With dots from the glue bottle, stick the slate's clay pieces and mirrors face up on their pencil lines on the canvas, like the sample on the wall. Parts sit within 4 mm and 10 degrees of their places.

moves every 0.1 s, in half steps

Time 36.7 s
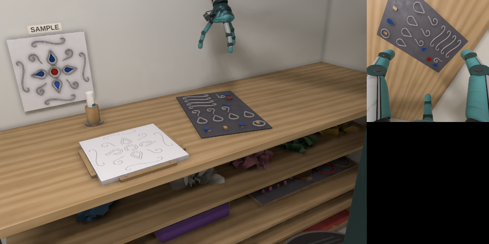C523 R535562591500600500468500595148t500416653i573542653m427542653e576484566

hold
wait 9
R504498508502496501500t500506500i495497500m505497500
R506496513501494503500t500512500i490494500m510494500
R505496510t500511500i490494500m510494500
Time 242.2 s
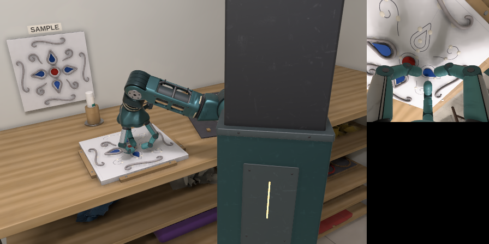C523 R459620487500600500551500414026t500479637i519511636m481511636e532580470

R523494564500514500500t500500499m501499499
R531492586500518500500t500502498i497498498m504498498
R536492602500522500500t500499500i499500500m501500500
R541490614500524500500t500501500i498499499m503498499
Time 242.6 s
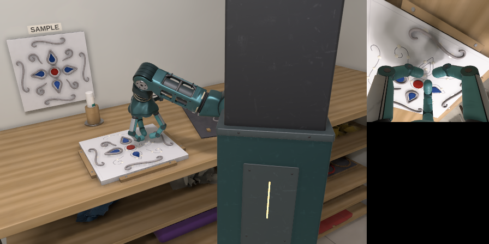C523 R466618505500600499539500408021t500481635i516509635m484509635e534580475

R544490617503524499500t500500501i500500501m500500501
R544488619503524499500t500501500i499499500m501499500
R542488618502524501500i500500501m499500501
R542488618500524500500
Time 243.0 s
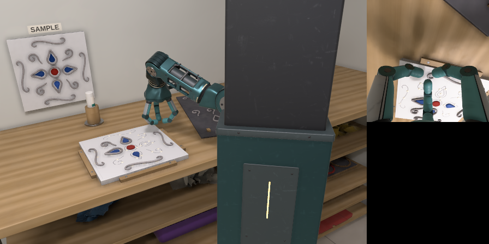C523 R475616531500600500522500402019t500482636i516509636m485509636e534579483

R542486617501522498500
R542484617503520499500
R542484617502518501500
R542482617502516501500
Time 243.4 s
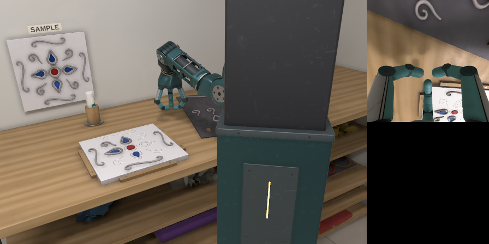C523 R485613556500600499506499400020t500482636i516509636m484509636e531575495

R542480617503514499500
R542478617503512499500
R542476617502512501500
R542476617502510501500
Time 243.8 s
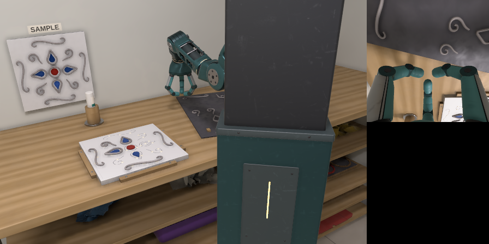C523 R495608582500600499497499400020t500482636i516509636m484509636e530567512

R543476615502510501500
R540474610500508500500
R538472605500506500500
R531474588
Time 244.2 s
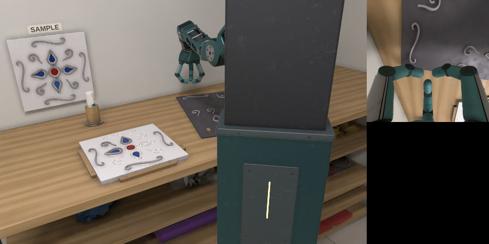C523 R504603606500600499490499400020t500482636i516509636m484509636e530552530

R523480566502502501500
R514488542
R509492524503502499500
R503496509
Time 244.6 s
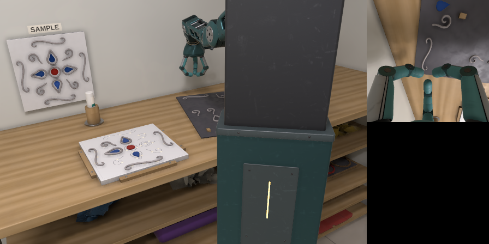C523 R508600617500600499489499401020t500482636i516509636m484509636e531540538

R499498502502500501500
hold
hold
R500502500
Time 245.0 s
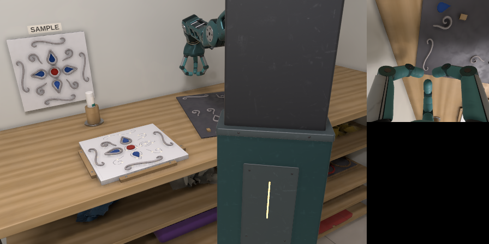C523 R508600617500600500489500401020t500482636i516509636m484509636e531541538

R500510500e500508500
R500524500e500524500
R500538500e500538500
R500550500e500542500
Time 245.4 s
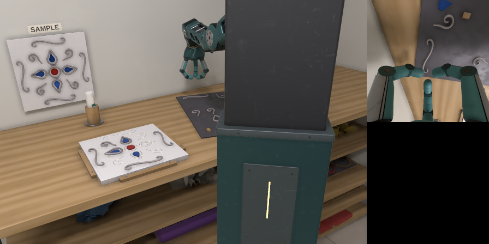C523 R508605617500600500489500401020t500482636i516509636m484509636e531545538

R500550500e500540500
R500542500e500538500
R500538500e500540500
R500540500e500542500
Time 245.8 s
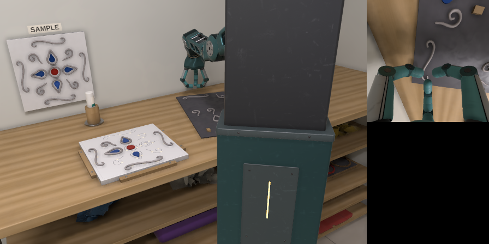C523 R508615617500600500489500401020t500482636i516509636m484509636e531554538

R500540500e500542500
R500534500e500540500
R500522500e500536500
hold
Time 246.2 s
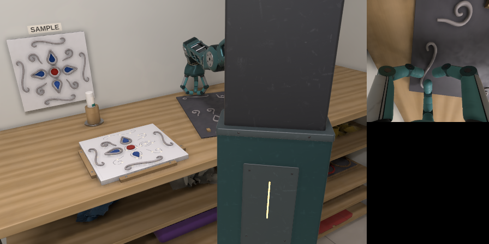C523 R508622617500600500489500401020t500482636i516509636m484509636e531563538

hold
hold
hold
hold
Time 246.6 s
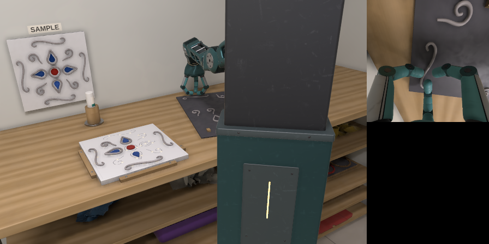C523 R508622617500600500489500401020t500482636i516509636m484509636e531563538

R503514499
R503524499
R503522499
R500514500
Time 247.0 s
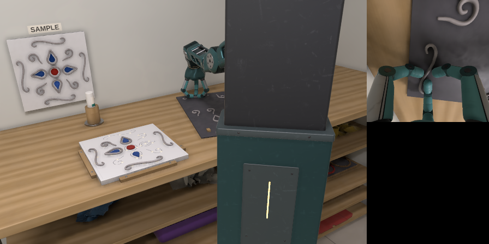C523 R508626617500600500489500401020t500482636i516509636m484509636e531563538

hold
hold
hold
Rt500504500i496498500m504498500
hold
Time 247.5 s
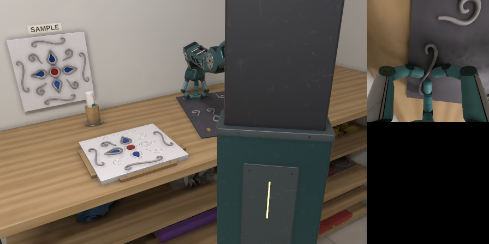C523 R508626617500600500489500401019t500483636i515509636m485509636e531563538

Rt500504500i496498500m504498500
Rt500504500i496498500m504498500
Ri496498500m504498500
Rt500504501i496498500m504498500
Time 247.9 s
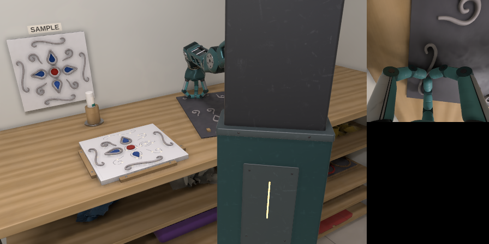C523 R508626617500600500489500401008t500488636i511506637m489506637e531563538

Rt500499501i495497500m505497500
Rt500499500i495497499m505497499
Ri494497499m506497499
Rt500503498i498499497m502499497
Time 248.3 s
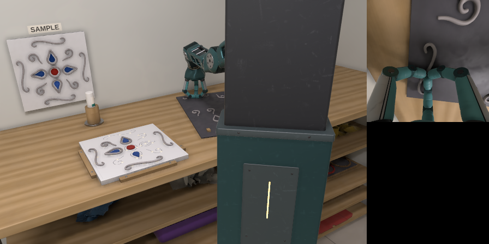C523 R508626617500600500489500401004t500486637i507504638m493504638e531563538

Rt500505497i496498495m504498495
hold
Rt500505498
hold
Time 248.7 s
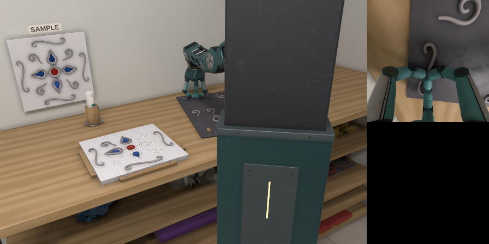C523 R508626617500600500489500401004t500487636i508504637m492504637e531563538

hold
R500488500
R499476497
R489466482
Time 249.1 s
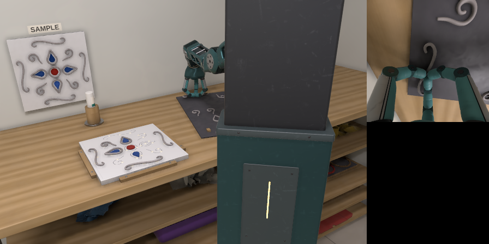C523 R508624617500600500489500401004t500487637i508504637m492504637e531564538

R474464462
R455472437
R440486418500498500500
R432496405498496499500
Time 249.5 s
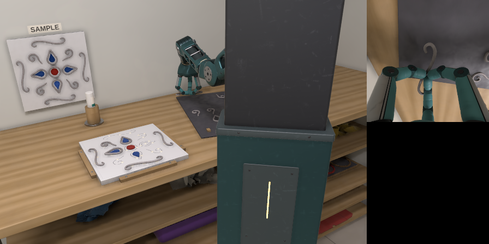C523 R499618604500600501490501401004t500487637i508504637m492504637e527574529

R429500400498494499500
R429500400498494499500
R429500400498494499500
R429500401500494500500
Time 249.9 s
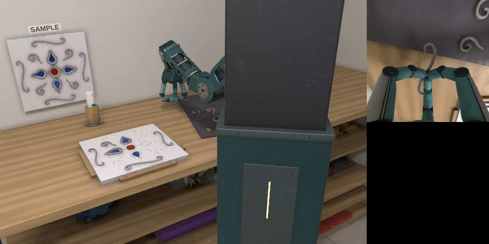C523 R483618582500600500494500400004t500487637i508504637m492504637e521582516

R429500401500492500500
R429500401498490499500
R431502402498490499500
R429500400498490499500
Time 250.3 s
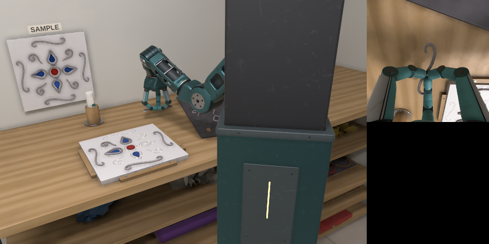C523 R468618561500600501501501400004t500487637i508504637m492504637e515586504

R429500400498490499500
R429500400499490502500
R431500402499490502500
R432500405498490499500
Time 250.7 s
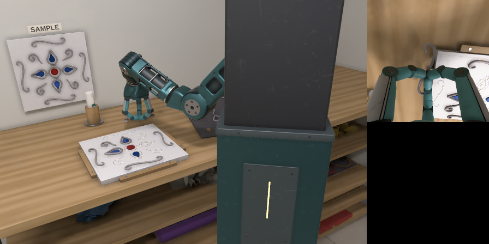C523 R452618539500600501508501400004t500487637i508504637m492504637e508585494

R436502410498490499500
R446506426500492500500
R458512442500494500500
R474516464
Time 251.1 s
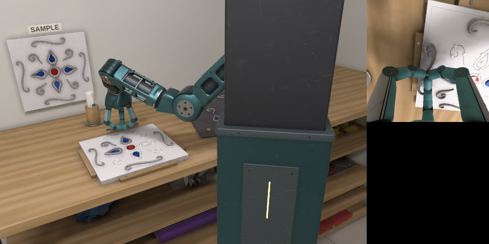C523 R440620523501600501514500401004t500487637i508504637m492504637e502583487

R489516482
R498510493
hold
R500500500
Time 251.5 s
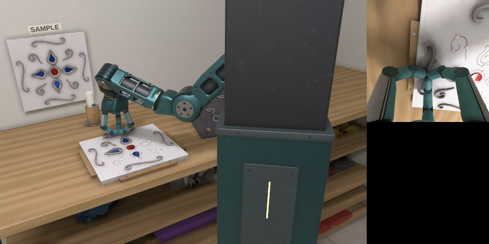C523 R438622520500600500515500401004t500487637i508504637m492504637e502583485

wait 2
R500506500
R500512500
R500514500
R500510500499500502500
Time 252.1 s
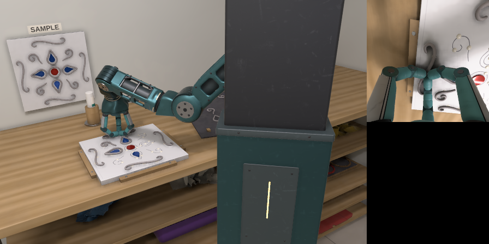C523 R438624520500600500515500401004t500487637i508504637m492504637e502583485

hold
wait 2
Rt500504498i497498497m503498497
Rt500500499i502501498m498501498
Rt500495500i508504500m492504500
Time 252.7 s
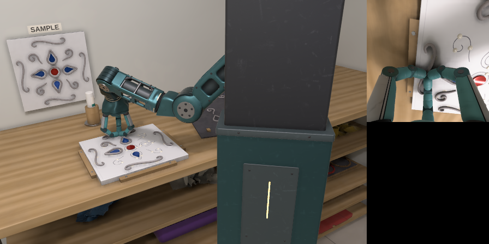C523 R438624520499600500515500401004t500487636i508504636m492504636e502583485

Rt500494501i509505501m491505501
Rt500493501i508505501m492505501
Rt500495501i506504501m494504501
Rt500496501i505503501m495503501
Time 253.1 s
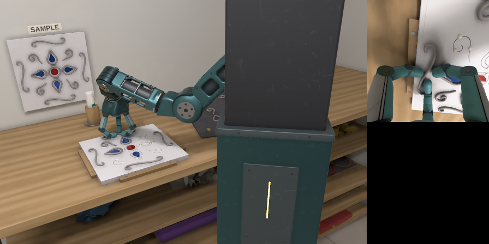C523 R438624520500600500515500401022t500480636i516509636m484509636e502583485

hold
R500502500
hold
Rt500502499i499499499m501499499
Rt500504498i495497497m505497497
R500496500
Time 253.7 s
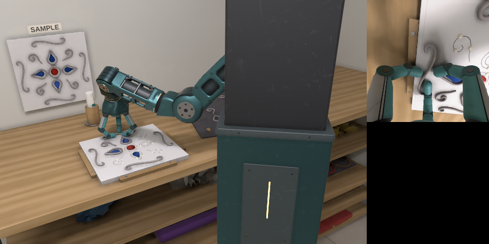C523 R438625520500600500515500401023t500480635i517510635m483510635e502583485

R500482500t500503499
R500478500t500498502i502501502m498501502
R500488500t500498502
hold
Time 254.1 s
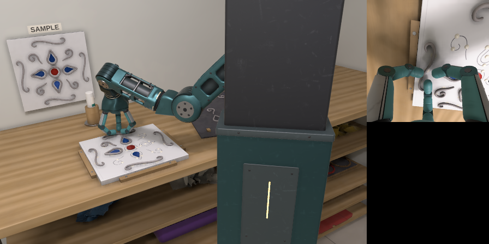C523 R438622520500600500515500401021t500481636i516509635m484509635e502583485

hold
hold
R508498509t500494500i505503500m495503500
R519496519500502500500t500492500i507504500m493504500
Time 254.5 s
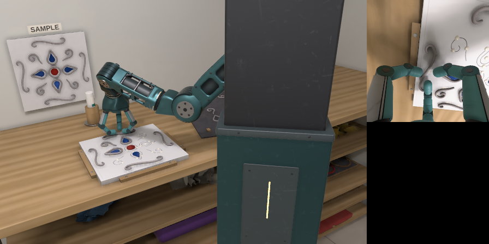C523 R439621521500600500515500401028t500478636i519511636m481511636e502583486

R534494532500504500500t500493500
R548494547500506500500
R564494563501506498500
R577492575500508500500
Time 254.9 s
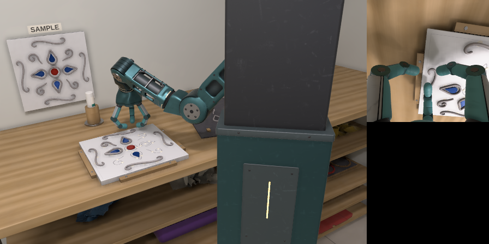C523 R451620532500600500510500401038t500472636i524514636m476514636e508586490

R585492582500512500500
R586494585501512498500
R588498585501512498500
R588500585500512500500
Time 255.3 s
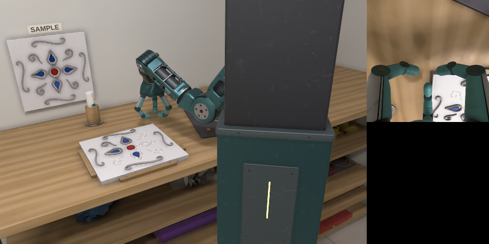C523 R470619551500600500501500400039t500472636i524514636m476514636e517590497

R588500587500514500500
R586500586501514498500
R586500585501512498500
R586500585500512500500
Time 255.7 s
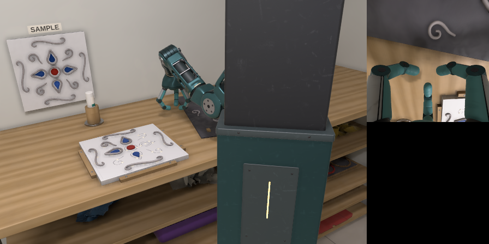C523 R489619569500600499491499400039t500472636i524514636m476514636e525590506

R588500587502512501500
R588498587502512501500
R588498585501510498500
R588500585501510498500
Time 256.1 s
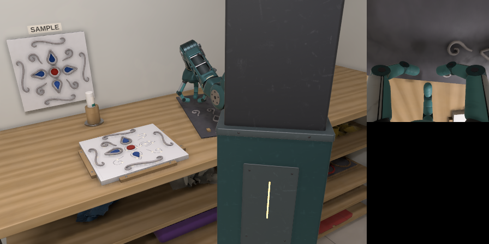C523 R509619588500600499483499401039t500472636i524514636m476514636e533588516

R586500585502510501500
R586500585502508501500
R583500581502506501500
R578500578503504499500
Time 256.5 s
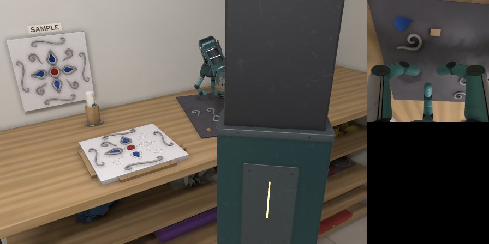C523 R528619606500600499477499403039t500472636i524514636m476514636e540581527

R565504565501504498500
R551508550
R531514529
R513518513
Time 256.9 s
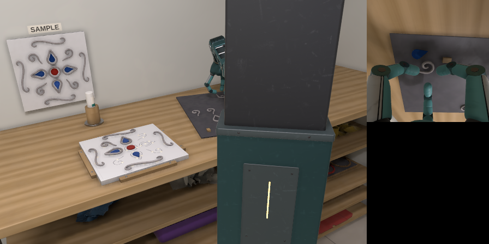C523 R537621615500600499476499403039t500472636i524514636m476514636e545574535

R503512503
hold
hold
R501512498
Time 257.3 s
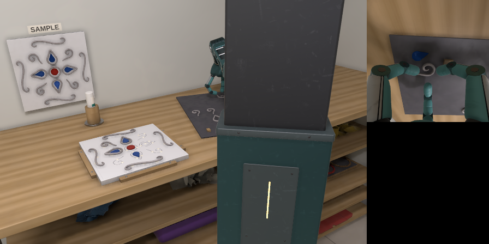C523 R537623616500600500476500403039t500472636i524514636m476514636e546574535

R501520498
R501520498
R500512500502498501500
R500506500
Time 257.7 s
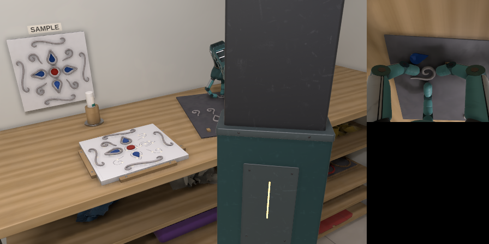C523 R538626615500600500477500403038t500472636i523514635m476514636e546575534

Ri501500501
hold
Ri501501502
Rt500498500i503502502m498501500
Ri504502502
hold
